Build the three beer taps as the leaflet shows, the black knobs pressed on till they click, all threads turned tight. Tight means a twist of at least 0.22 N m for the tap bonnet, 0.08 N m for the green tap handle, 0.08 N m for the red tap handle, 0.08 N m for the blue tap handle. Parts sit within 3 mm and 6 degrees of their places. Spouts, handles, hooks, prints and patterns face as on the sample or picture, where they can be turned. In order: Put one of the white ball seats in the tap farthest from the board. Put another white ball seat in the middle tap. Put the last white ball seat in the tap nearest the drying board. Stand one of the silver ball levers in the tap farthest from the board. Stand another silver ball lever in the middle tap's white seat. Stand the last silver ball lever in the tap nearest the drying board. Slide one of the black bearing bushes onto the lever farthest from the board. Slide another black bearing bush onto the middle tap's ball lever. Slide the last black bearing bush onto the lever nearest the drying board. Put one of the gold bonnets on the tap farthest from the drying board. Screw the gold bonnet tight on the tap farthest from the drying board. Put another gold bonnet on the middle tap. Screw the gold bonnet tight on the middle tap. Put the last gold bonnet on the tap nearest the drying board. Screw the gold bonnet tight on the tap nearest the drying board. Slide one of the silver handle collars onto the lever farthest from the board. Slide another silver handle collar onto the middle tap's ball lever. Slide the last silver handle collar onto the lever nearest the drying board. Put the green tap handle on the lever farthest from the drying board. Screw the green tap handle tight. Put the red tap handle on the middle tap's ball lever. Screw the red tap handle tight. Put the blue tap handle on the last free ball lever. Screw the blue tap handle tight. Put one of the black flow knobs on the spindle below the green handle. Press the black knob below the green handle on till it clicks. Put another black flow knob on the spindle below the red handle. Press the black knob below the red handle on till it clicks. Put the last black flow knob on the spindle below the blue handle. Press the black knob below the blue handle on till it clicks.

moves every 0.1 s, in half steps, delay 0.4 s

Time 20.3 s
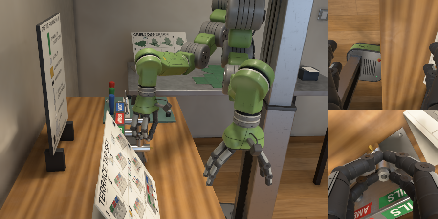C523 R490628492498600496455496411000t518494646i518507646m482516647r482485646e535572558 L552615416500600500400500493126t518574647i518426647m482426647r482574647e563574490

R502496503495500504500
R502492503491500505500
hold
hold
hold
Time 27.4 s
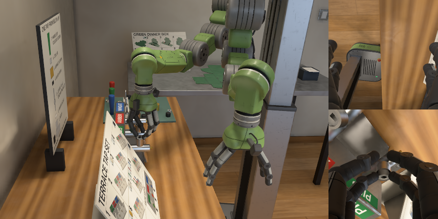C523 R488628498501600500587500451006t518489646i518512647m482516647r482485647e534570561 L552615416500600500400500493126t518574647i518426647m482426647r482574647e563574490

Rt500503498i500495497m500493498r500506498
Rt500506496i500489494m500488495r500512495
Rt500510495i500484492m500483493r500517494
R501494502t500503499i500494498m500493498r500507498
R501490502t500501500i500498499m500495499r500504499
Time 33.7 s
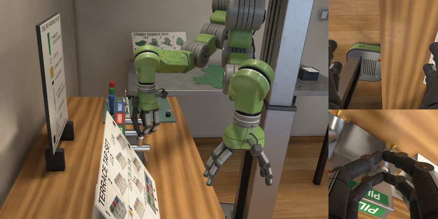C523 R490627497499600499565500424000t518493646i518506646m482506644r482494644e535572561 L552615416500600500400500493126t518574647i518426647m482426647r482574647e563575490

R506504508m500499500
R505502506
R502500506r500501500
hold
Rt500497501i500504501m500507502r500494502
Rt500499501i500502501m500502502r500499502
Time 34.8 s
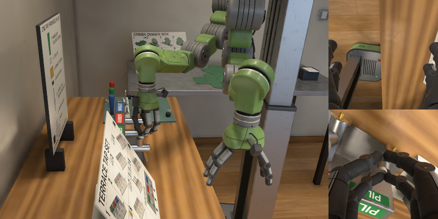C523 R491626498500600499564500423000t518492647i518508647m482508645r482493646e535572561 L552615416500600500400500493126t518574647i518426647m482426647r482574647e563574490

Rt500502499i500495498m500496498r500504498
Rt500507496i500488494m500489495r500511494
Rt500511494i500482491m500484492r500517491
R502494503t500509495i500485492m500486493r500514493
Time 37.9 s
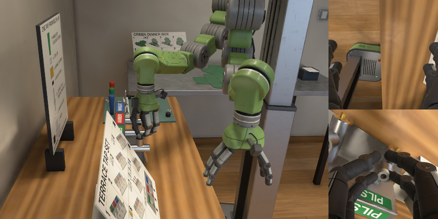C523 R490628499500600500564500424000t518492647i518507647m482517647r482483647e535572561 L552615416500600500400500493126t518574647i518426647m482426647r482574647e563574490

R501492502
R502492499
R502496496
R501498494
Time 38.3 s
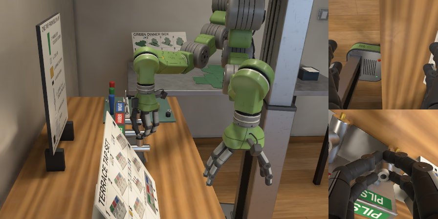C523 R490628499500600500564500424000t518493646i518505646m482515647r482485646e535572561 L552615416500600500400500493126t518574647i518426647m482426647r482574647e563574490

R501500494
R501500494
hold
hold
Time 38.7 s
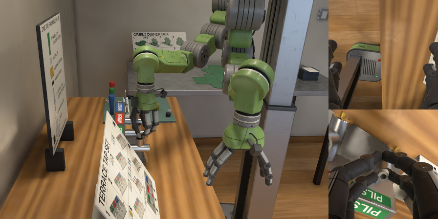C523 R490627498500600500564500424000t518492646i518505646m482515647r482484646e535571560 L552615416500600500400500493126t518574647i518426647m482426647r482574647e563574490

hold
hold
R502500503
R502502503
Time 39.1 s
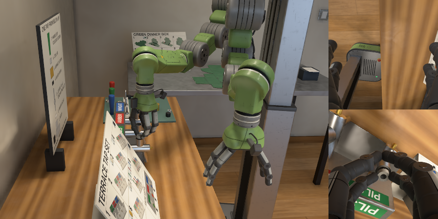C523 R489627497500600500564500424000t518492646i518505646m482515647r482484646e534571560 L552615416500600500400500493126t518574647i518426647m482426647r482574647e563574490

hold
R502502503
hold
R502502503
hold
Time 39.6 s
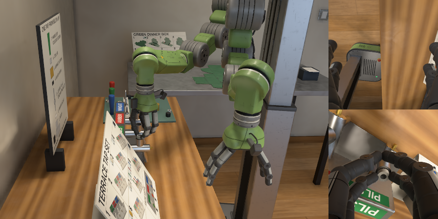C523 R489628497500600500564500424000t518492646i518505646m482515647r482484646e534571560 L552615416500600500400500493126t518574647i518426647m482426647r482574647e563574490

R504500502
hold
hold
hold
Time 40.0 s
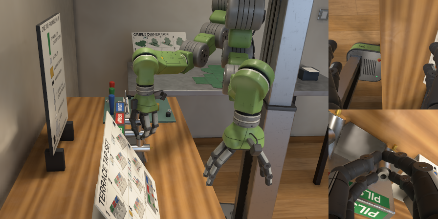C523 R489628497500600500564500424000t518492646i518505646m482515647r482484646e534571560 L552615416500600500400500493126t518574647i518426647m482426647r482574647e563574490

Rt500501500i500499499r500505499
Rt500495500i500506500m500500499r500500499
Rt500489501i500513501m500504500r500496500
Rt500487500i500515501m500506500r500494500
Rm500506500
Rm500504500
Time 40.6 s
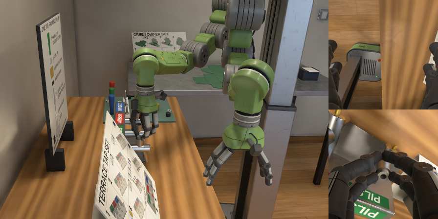C523 R490628497500600500564500424001t518490646i518508646m482516646r482484646e534571560 L552615416500600500400500493126t518574647i518426647m482426647r482574647e563574490

R501498502m500501500
hold
hold
hold
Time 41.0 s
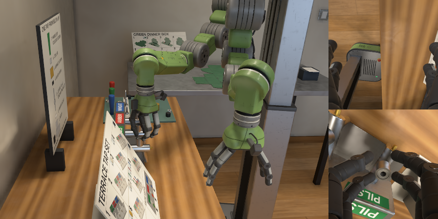C523 R489629497500600500564500424026t518479646i518521647m482522647r482478646e534571560 L552615416500600500400500493126t518574647i518426647m482426647r482574647e563574490

R501486504
R499474511
R489464537500498500500
R478462566
R468468592
R462476609
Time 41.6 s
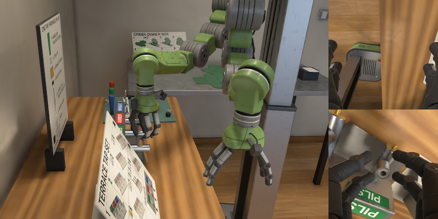C523 R489627497500600500564500424027t518479646i518521647m482521647r482478646e534571560 L552615416500600500400500493126t518574647i518426647m482426647r482574647e563574490

R458482617
R456488619503498500500
R458492617
R458496617
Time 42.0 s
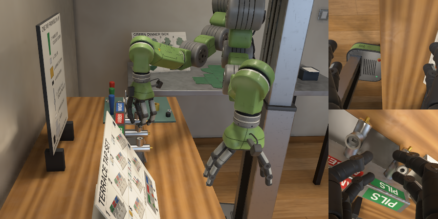C523 R483620512500600499565499424027t518479646i518521647m482521647r482478646e534574572 L552615416500600500400500493126t518574647i518426647m482426647r482574647e563574490

R458498617502498499500
R456498619
R456500619
R458500617
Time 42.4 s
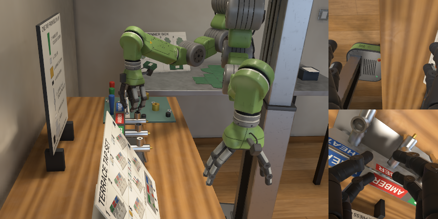C523 R474617538500600499566500425027t518478646i518521647m482521647r482478646e533576585 L552615416500600500400500493126t518574647i518426647m482426647r482574647e563574489

R458500617501498502500
R458502617
R458502615
R458502615e475486540
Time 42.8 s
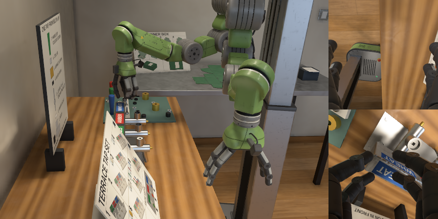C523 R464617564500600499566499425027t518478646i518521647m482521647r482478646e531576596 L552615416500600500400500493126t518574647i518426647m482426647r482574647e563574489

R456504616501498502500e472484542
R458506617
R459506616
R458506615
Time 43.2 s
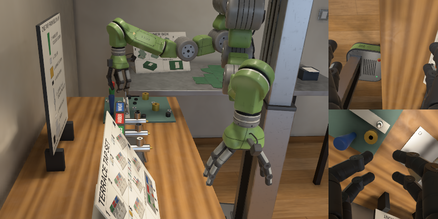C523 R453618592500600499567499426027t518478646i518521647m482521647r482478646e526575606 L552615416500600500400500493126t518574647i518426647m482426647r482574647e563574489

R458510615501498502500
R458512612
R464516600
R472518581501500502500
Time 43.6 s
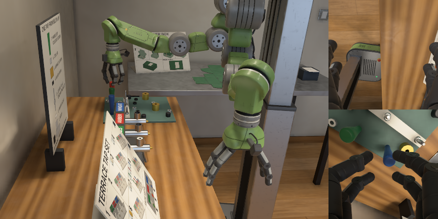C523 R443620618500600499568499426027t518478646i518521647m482521647r482478646e519571616 L552615416500600500400500493126t518574647i518426647m482426647r482574647e563574489

R483520549
R493520523
hold
hold
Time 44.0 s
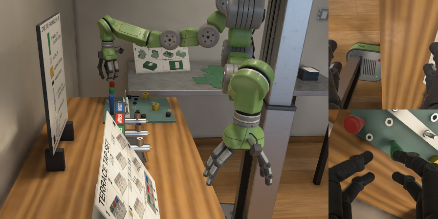C523 R435624640501600499569499427027t518478646i518521647m482521647r482478646e510567626 L552615417500600500400500493126t518574647i518426647m482426647r482574647e563574489

R502498499
hold
Rt500487500i500502499m500501500r500499500
Rt500468500
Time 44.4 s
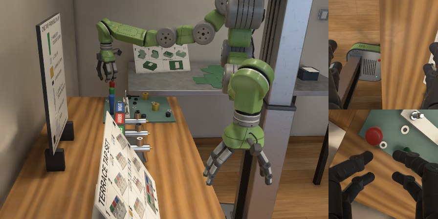C523 R434626643500600500569500427027t518478646i518521647m482521647r482478646e510567627 L552615416500600500400500493126t518574647i518426647m482426647r482574647e563574489

Rt500471502i500501500
Rt500473499m500501500
Rt500481499
Rt500483498
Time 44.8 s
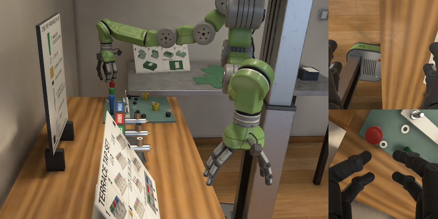C523 R434626643500600500569500427048t518459647i518523646m482522647r482477646e510567627 L552615417500600500400500493126t518574647i518426647m482426647r482574647e563574489

Rt500487498
Rt500488498
Rt500489497
Rt500489497
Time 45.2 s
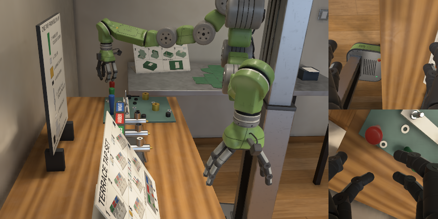C523 R434626643500600500569500427071t518435646i518523647m482523647r482477646e510567627 L552615416500600500400500493126t518574647i518426647m482426647r482574647e563574489

Rt500489496
Rt500490496
Rt500493497
R503500500
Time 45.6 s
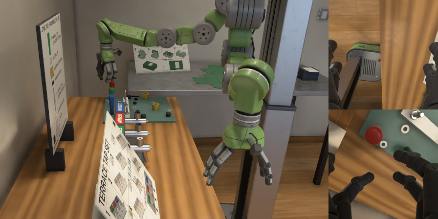C523 R434626643500600500569500427085t518421643i518523647m482523647r482477646e510567627 L552615416500600500400500493126t518574647i518426647m482426647r482574647e563574489

R505510503
R508522507
R511544511
R517564515
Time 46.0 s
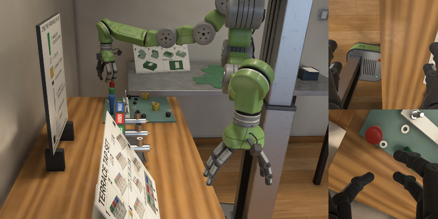C523 R434627643500600500569500427096t518410639i518523647m482523647r482477646e510567627 L552615416500600500400500493126t518574647i518426647m482426647r482574647e563574489

R517574515
R513570510
R508552507
R504532502
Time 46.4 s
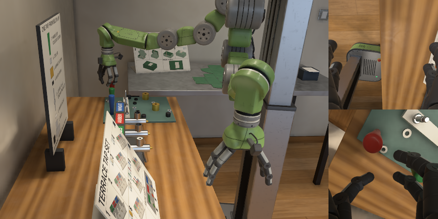C523 R436638645500600500568500427096t518410639i518523647m482523647r482477646e511572628 L552615416500600500400500493126t518574647i518426647m482426647r482574647e563574489

R503514500
hold
hold
hold
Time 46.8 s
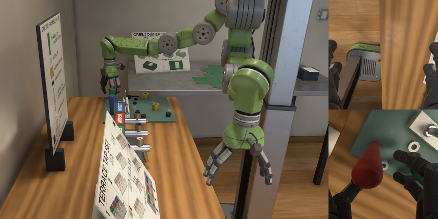C523 R437649646500600500568500427096t518410639i518523647m482523647r482477646e512575629 L552615417500600500400500493126t518574647i518426647m482426647r482574647e563574489

R501512502t500496497
R501526502
R501530502t500497498
R503526500
R503516500
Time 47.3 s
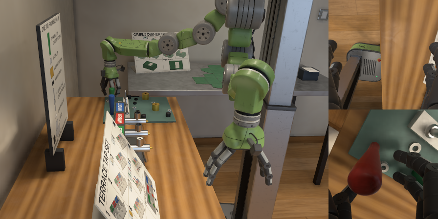C523 R437650646500600500569500427097t518410639i518523647m482523647r482477646e512575629 L552615416500600500400500493126t518574647i518426647m482426647r482574647e563574489

Rt500499500
hold
hold
Rt500498499i500502500m500497501r500503501
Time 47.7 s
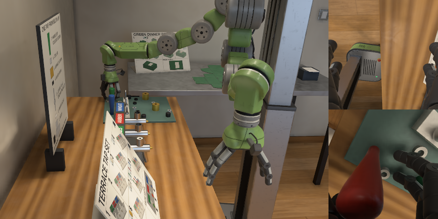C523 R437655646500600500569500427100t518406636i518523647m482523647r482477646e511576629 L552615417500600500400500493126t518574647i518426647m482426647r482574647e563574489

Rt500493494
Ri500503500
Ri500501500m500496500r500504500
Rt500498498m500496500r500505499
Rm500496500r500505499
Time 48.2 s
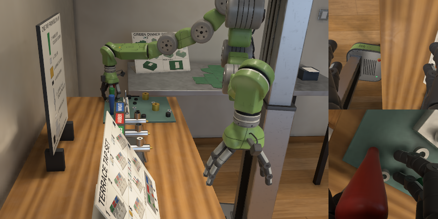C523 R437655646500600500569500427104t518403634i518524647m482522647r482479647e511576629 L552615416500600500400500493126t518574647i518426647m482426647r482574647e563574489

Rt500501501
hold
R501500502500500500500
hold
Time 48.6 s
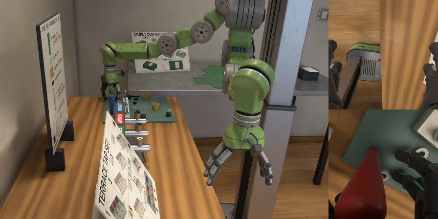C523 R437655646500600500569500427110t518399630i518525647m482521648r482484647e511576629 L552615416500600500400500493126t518574647i518426647m482426647r482574647e563574489

Rt500499499
hold
hold
R501498502t500500501
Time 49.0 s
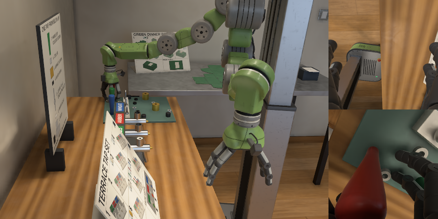C523 R437655646500600500569500427110t518399631i518525647m482520648r482485646e511576629 L552615416500600500400500493126t518574647i518426647m482426647r482574647e563574489

R501494502t500501501
R501482502t500499500m500498500
R503470500m500497500r500501500
R504466499t500499499
R504470499t500501501
R503484500t500500501
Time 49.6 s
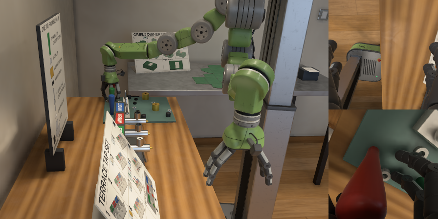C523 R437654646500600500569500427109t518400631i518525647m482519648r482485646e511576629 L552615417500600500400500493126t518574647i518426647m482426647r482574647e563574489

hold
R501500502
Rt500501501
Rt500499500
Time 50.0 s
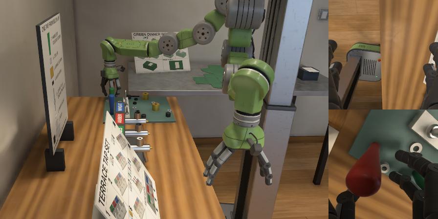C523 R437648646500600500569500427109t518399631i518525647m482516648r482486646e512576628 L552615416500600500400500493126t518574647i518426647m482426647r482574647e563574489

hold
Rt500499500
hold
R503496500t500525515i500497500m500506499r500493500
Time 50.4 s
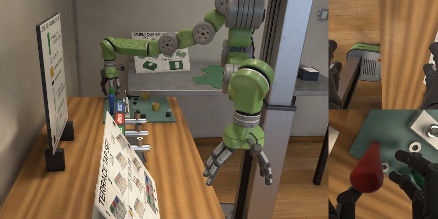C523 R437648646500600500569500427109t518399631i518525647m482516648r482486646e512575629 L552615417500600500400500493126t518574647i518426647m482426647r482574647e563574489

R501486502t500537516
R500470500t500535513i500497500m500505499
R496448495t500521503
R493432491t500514500
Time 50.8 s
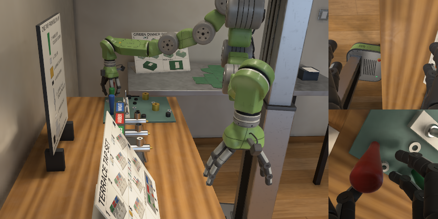C523 R437648646500600500569500427110t518399631i518525647m482516648r482486646e512575628 L552615416500600500400500493126t518574647i518426647m482426647r482574647e563574489

R490426487t500515500
R489432486t500517500
R490452490t500518500
R495472497t500513500
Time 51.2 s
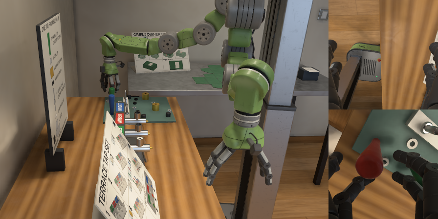C523 R436640645500600500569500427067t518438647i518522647m482521647r482479647e512573628 L552615417500600500400500493126t518574647i518426647m482426647r482574647e563574489

R500488500t500512500
Rt500512500
Rt500512500
Rt500509500i500498500m500498500r500501500
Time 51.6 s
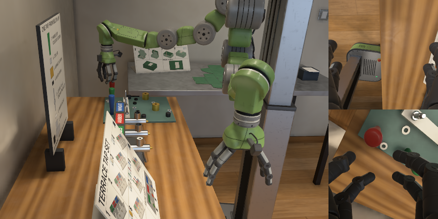C523 R434627643500600500569500427047t518459647i518522647m482522647r482479647e509568627 L552615416500600500400500493126t518574647i518426647m482426647r482574647e563574489

Rt500491500i500501500m500501500r500498500
Rt500468500
Rt500472502m500502500
Rt500474499
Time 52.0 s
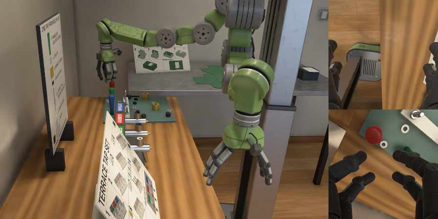C523 R434626643500600500569500427032t518473647i518522647m482522647r482479647e509568627 L552615417500600500400500493126t518574647i518426647m482426647r482574647e563574489

Rt500481498
Rt500482497
Rt500486498
Rt500488497
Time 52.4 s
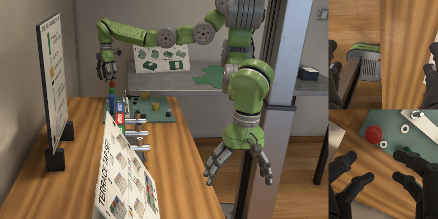C523 R434626643500600500569500427059t518447648i518522647m482522647r482477647e509568627 L552615416500600500400500493126t518574647i518426647m482426647r482574647e563574489

Rt500488496
Rt500488495
Rt500490495
Rt500494497
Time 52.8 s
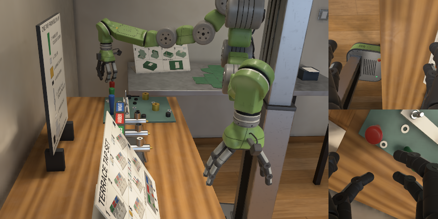C523 R434626643500600500569500427082t518424645i518522647m482523647r482477647e509568627 L552615416500600500400500493126t518574647i518426647m482426647r482574647e563574489

hold
hold
R504508502
R507520505
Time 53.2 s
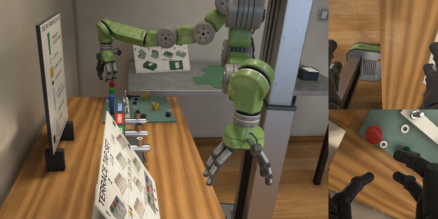C523 R434626643500600500569500427095t518411639i518522647m482523647r482477647e509568627 L552615416500600500400500493126t518574647i518426647m482426647r482574647e563574489

R513542510
R517562515
R516574513
R513572510
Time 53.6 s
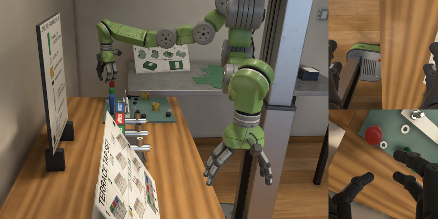C523 R434629643500600500569500427096t518411639i518522647m482523647r482477647e510569627 L552615416500600500400500493126t518574647i518426647m482426647r482574647e563574489

R511554507
R505532503
R501514502
hold
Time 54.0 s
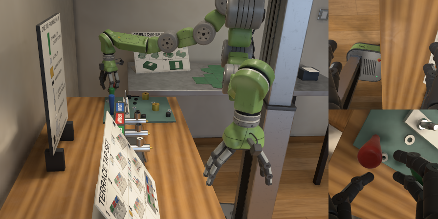C523 R437645645501600500569499427096t518411639i518522647m482523647r482477647e512574628 L552615417500600500400500493126t518574647i518426647m482426647r482574647e563574489

hold
R503514500
R503528500
R503532500
